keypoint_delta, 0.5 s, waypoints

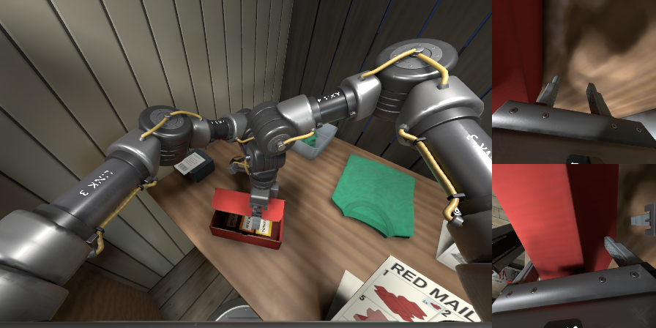R 39 501 278, -2 100 -9, 18 9 98, 110. L 68 598 451, 25 97 -4, 18 0 98, 50. Base. Head 0 48. Camera 665, 0 74 67, 100 0 0

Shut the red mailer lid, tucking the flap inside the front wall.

R497507494502504505504497505 L405439500527493491522492492 B500500500
